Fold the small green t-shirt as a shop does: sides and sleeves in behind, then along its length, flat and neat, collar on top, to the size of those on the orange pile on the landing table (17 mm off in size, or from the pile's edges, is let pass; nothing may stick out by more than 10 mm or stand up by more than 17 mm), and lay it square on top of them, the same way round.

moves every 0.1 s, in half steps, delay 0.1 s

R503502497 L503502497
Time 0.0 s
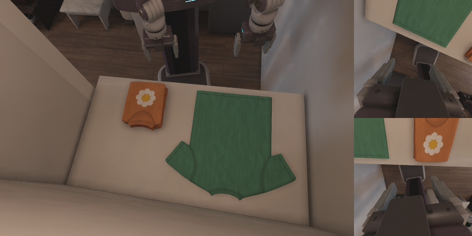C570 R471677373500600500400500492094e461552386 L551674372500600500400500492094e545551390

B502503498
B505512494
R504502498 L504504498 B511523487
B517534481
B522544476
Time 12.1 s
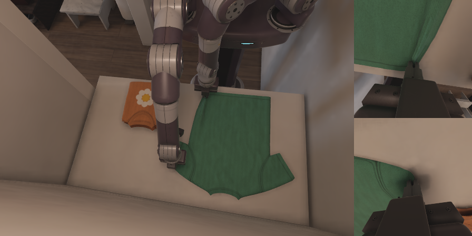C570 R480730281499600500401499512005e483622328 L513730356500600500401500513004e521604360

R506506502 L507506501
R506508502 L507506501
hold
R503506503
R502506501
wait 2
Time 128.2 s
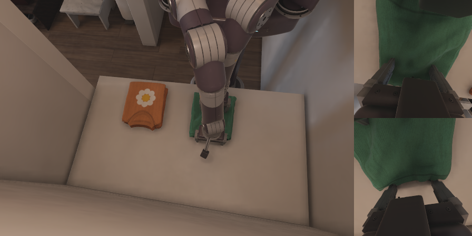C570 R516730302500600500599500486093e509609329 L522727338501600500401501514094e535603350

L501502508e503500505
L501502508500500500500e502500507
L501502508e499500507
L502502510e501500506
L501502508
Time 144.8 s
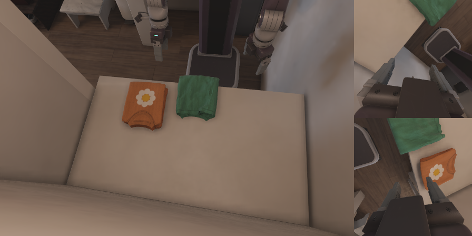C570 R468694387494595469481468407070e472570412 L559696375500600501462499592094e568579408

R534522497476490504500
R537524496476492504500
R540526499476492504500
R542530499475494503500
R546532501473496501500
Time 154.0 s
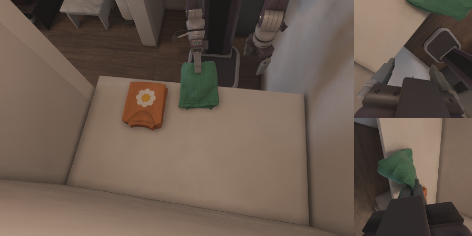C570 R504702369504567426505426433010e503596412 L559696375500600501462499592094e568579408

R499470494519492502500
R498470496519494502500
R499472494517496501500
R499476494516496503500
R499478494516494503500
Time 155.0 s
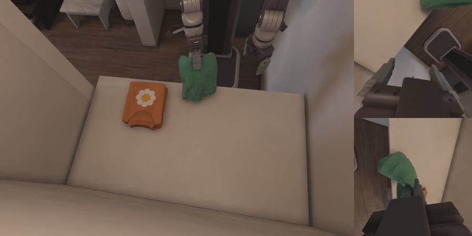C570 R504688366508586449514448415010e496574417 L559696375500600501462499592094e568579408

R500498500
hold
hold
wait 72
R500488500507500501500
R500476497514500501500
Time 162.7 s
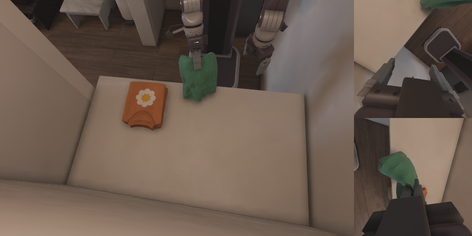C570 R504688366508587451514450414009e496572417 L559696375500600501462499592094e568579408

R499470494516500503500
R499470494516500503500
R499470494519500502500
R498468493520502504500
R498468493520502504500
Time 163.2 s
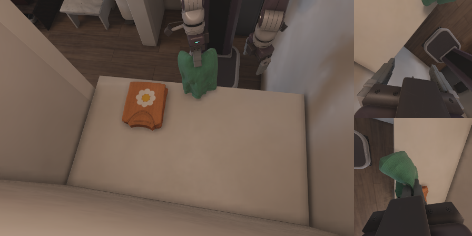C570 R504679364506593465515464408009e495566419 L559696375500600501462499592094e568579408

R496470492522502502500
R495470491523502503500
R493468489523502503500
R490472490525502505500
R489476491526504503500
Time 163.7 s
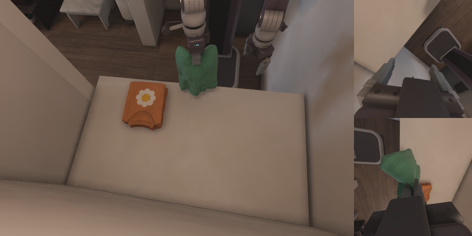C570 R503670361502599485514484402009e494564418 L559696375500600501462499592094e568579408

R489484494519510502500
R491492495510518500500
R490496497506524499500
R487498497503528500500
R485496496500530500500
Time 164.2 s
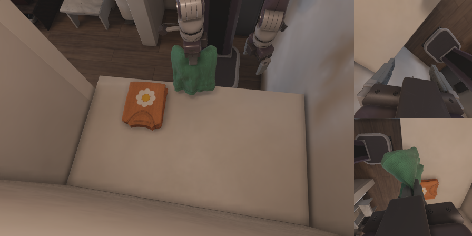C570 R500667359501600498500498400009e493567415 L559696375500600501462499592094e568579408

R487496497500532500500
R486498499503532500500
R486498499503532500500
R484498497500532500500
R484498497500534500500
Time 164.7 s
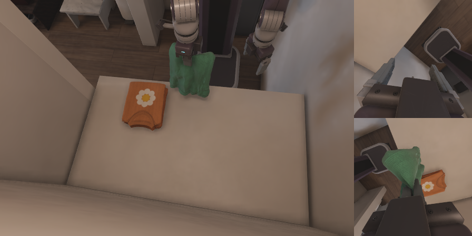C570 R496666357500600499470499405009e491568414 L559696375500600501462499592094e568579408

R483500499501534498500
R483500499501534498500
R483500499502536501500
R483498499502536501500
R483498499500536500500
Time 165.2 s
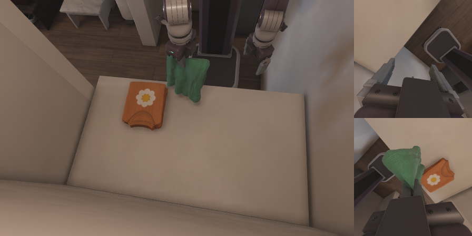C570 R491666356500600500439500421009e489568413 L559696375500600501462499592094e568579408

R483500499501536498500
R481502498501536498500
R481502498500536500500
R483500499499538502500
R483500499500538500500
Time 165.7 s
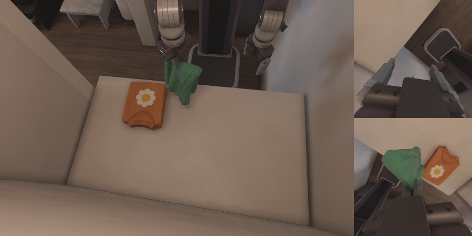C570 R486666355500600501418500443009e486569412 L559696375500600501462499592094e568579408

R480500499500538500500
R480502499500538500500
R483500499500538500500
R482500500500538500500
R480500499499538502500 L496500499499502502500
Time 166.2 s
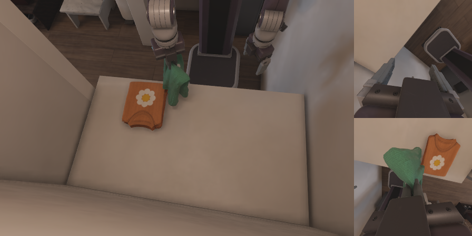C570 R481666355500600501402500479009e483570412 L559696375500600501462499592094e568579408

R480500499499538502500 L488498495498502506500
R482500500500538500500 L485496493498502509500
R482500500500538500500 L485496490498504509500
R479500501498536499500 L482498490498504509500
R479502501498536499500 L482498490498504509500
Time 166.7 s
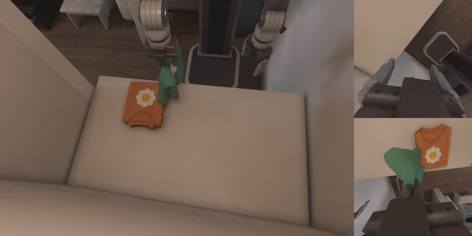C570 R475666354500600500401500514009e480570411 L555695372493600499464498593094e568579408

R479502501500538500500 L479496491497504510500
R479500501500538500500 L479494488497504510500
R477500502500536500500 L477494487498504512500
R479500504500536500500 L475496487497506513500
R479500501500536500500 L475496487496506515500
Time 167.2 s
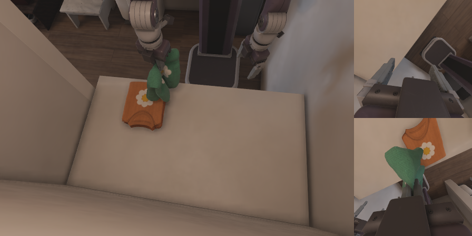C570 R470666354501600500410500544009e478571411 L550694369485599498468497595094e568579408

R479500501499536502500 L475494487497506513500
R480500502499536502500 L473494486497506513500
R480500502500534500500 L471494484496506515500
R479500501500534500500 L471494484496506515500
R480500502500534500500 L471494484496506515500
